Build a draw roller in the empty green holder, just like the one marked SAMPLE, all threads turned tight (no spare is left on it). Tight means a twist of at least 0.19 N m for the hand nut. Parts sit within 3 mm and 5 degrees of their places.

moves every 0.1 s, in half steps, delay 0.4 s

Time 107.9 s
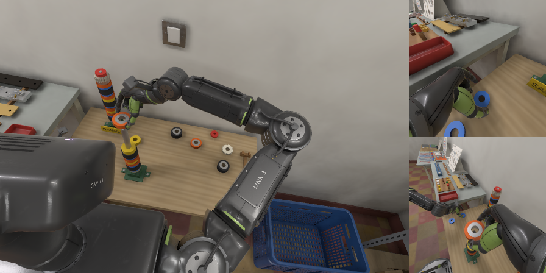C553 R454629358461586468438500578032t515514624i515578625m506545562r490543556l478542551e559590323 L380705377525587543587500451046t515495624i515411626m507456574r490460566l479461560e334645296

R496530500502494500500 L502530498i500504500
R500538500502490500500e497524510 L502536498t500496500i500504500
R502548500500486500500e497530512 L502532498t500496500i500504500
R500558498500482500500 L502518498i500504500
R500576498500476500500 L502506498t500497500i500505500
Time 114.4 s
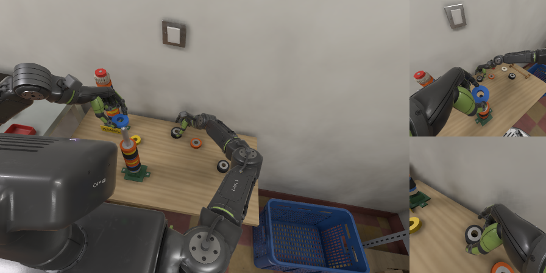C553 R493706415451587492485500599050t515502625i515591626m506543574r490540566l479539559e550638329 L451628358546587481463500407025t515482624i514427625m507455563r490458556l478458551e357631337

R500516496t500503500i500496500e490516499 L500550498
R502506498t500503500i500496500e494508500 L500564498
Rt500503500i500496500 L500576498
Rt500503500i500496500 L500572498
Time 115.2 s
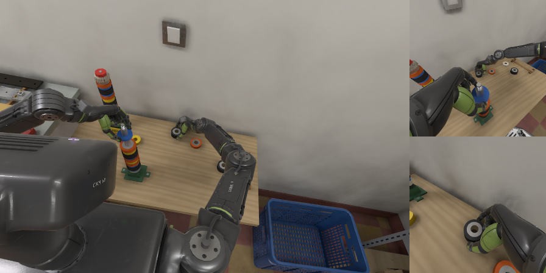C553 R493714415451587492485501599038t515509625i515581626m506543574r490540566l479539559e547643329 L451648358546587481462500407025t515482624i514426625m507455563r490458556l478458551e353642330

Rt500511499i501489498m500500497r500500497l500500497
Rt501515499i502486498l501500497
Rt501514499m500500497r500500497
Rt501516498i501485497m500500497r500500497l501501498
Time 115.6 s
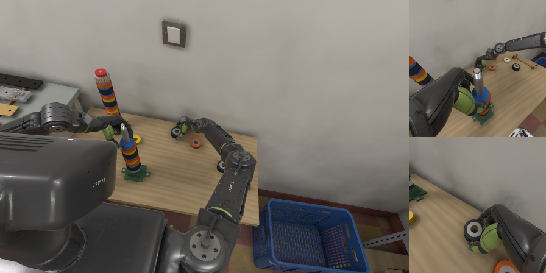C553 R493714415451587492485501599036t515510625i515578626m506543574r490540566l479539559e547643329 L451658358546587481463500407025t515482624i514426625m507455563r490458556l478458551e351647325

Rm500500497r500500497l500500498
Rm500500497r500500497l500500498
Ri502485498m500500497r500500497l500500498
hold
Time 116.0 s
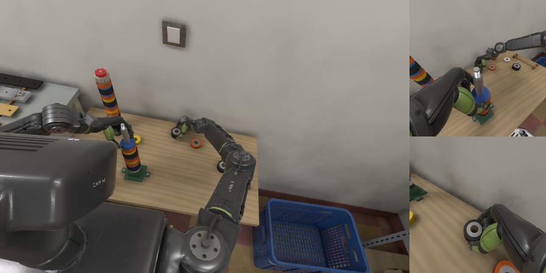C553 R493714415451587492485501599033t515512624i516577625m506543571r490540563l479539557e546643329 L451658358546587481463500407025t515482624i514426625m507455563r490458556l478458551e352647325

Rm500500497r500501498l500501498
hold
hold
R500484498m500501498r499501499l500501499 Lt500492499i501507499
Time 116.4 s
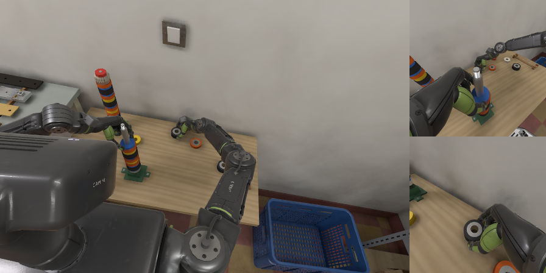C553 R493714415451587492485501599033t515512624i515576625m506544567r490540559l479540554e546643329 L451658358546587481463500407025t515482624i514426625m507455563r490458556l478458551e352647325

R498468496500498500500 Lt500499500i500501500
R495444490500496500500 Lt500502500i500498500
R490422481500494500500m500501500r500501499 L498498498t500504500i500496500
R482406470500490500500e536432499 L490496501t500510500i500489500m500501503r500501502l500501501
R477402462500488500500e535428495 L475496506t500514500i500486500m500500506r500501504l501502505
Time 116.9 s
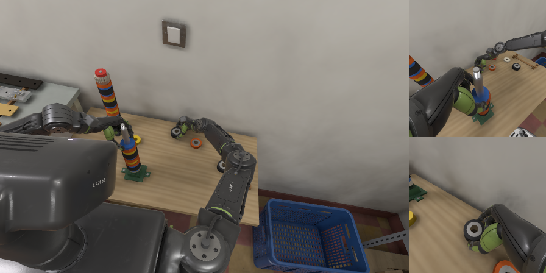C553 R493713414451587492485501599033t515512624i515577625m506544564r490541557l478541552e547642329 L451658358546587481463500407026t515482624i514426625m507455563r490458556l478458551e352647325

R472402456500486500500e531434491 L451498514500498500500t500509500i500490500m500500506l500501503
R468402451500486500500e525442492 L428502518500494500500i501496500m500500506r500501506l501501505
R466404449500486502500e521442492 L412512517502488502500m500501505l501501504
R466408449500484502500 L403522510502484502500m500501504r500501505
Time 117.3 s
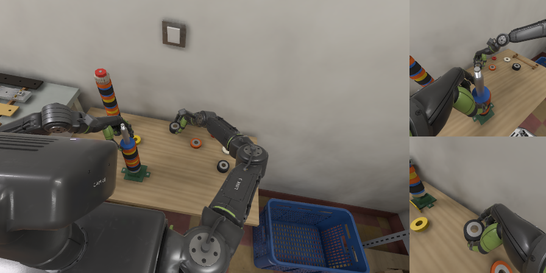C553 R491698411452587490480501598034t515512624i515577625m506545563r490542556l478542551e554631329 L451658359546587481463500407033t515486624i514421625m507456564r490458557l478458551e351647325

R466406449500484500500 L404536498502478502500r500500502l500500502e439440409
R466408447498484500500 L411548489502470504500r500500502l500500501e447426411
R464408445498484502500 L415558479501466506500
R466412445500484502500 L422562473500464506500
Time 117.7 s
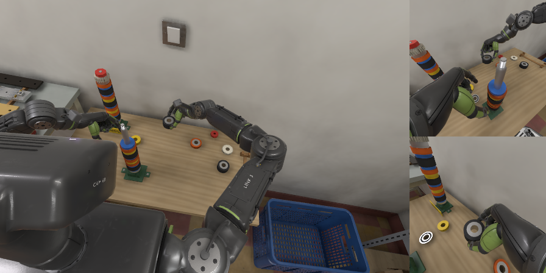C553 R484678402453587486471500596034t515512624i515577625m506545563r490542556l478542551e560617327 L436660363546587484467500406047t515496624i515411625m507456572r490459563l479460557e340641314

R466410445500484500500 L428564472500464506500
R464412445500482500500 L430566470500464506500
R461416441500482500500e492458495 L430566470500464506500
R459422436500484500500e490456495 L428566472500466506500
